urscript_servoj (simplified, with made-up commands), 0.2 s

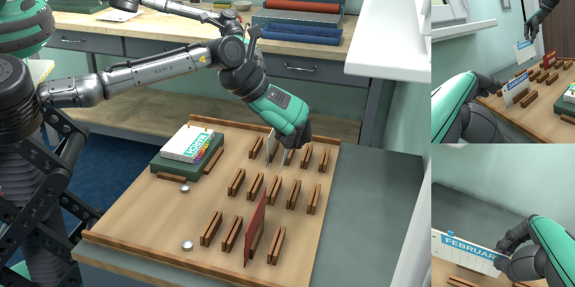R joints 62 57 -58 89 53 -59 65, 619 -309 181, 14 31 -94, 89 -45 -2, 0, tips 15 42 124, 23 53 125, 7 53 125, -10 40 59, -21 40 54. L joints 62 39 -67 57 141 -60 -63, 573 129 137, -14 -61 -78, -55 71 -45, 96, tips 15 12 123, 21 -106 124, 4 -106 125, -13 -107 122, -28 -104 102. Torso joints 323. Base. Camera 446 -974 580, 5 86 -52, 100 -6 0
right: servoj([1.0766, 1.0007, -1.0159, 1.5492, 0.9173, -1.0310, 1.1312])
right: rq_move(255)
right: set_thumb([0.015, 0.042, 0.124])
right: set_index([0.023, 0.053, 0.125])
right: set_middle([0.007, 0.053, 0.125])
right: set_ring([-0.010, 0.040, 0.059])
right: set_little([-0.021, 0.040, 0.054])
left: servoj([1.0806, 0.6792, -1.1738, 0.9919, 2.4669, -1.0405, -1.1082])
left: rq_move(0)
left: set_thumb([0.015, 0.012, 0.123])
left: set_index([0.021, -0.106, 0.124])
left: set_middle([0.004, -0.106, 0.125])
left: set_ring([-0.013, -0.107, 0.122])
left: set_little([-0.028, -0.104, 0.102])
set_torso([0.323])
set_base([0.000, 0.000, 0.0000])

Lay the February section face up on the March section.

right: servoj([1.1281, 0.9499, -1.0221, 1.5268, 1.0611, -1.2478, 1.1284])
right: set_thumb([0.018, 0.063, 0.115])
right: set_index([0.021, 0.042, 0.121])
right: set_middle([0.005, 0.043, 0.120])
right: set_ring([-0.010, 0.041, 0.058])
right: set_little([-0.021, 0.041, 0.052])
left: servoj([1.0799, 0.6783, -1.1739, 0.9906, 2.4667, -1.0404, -1.1092])
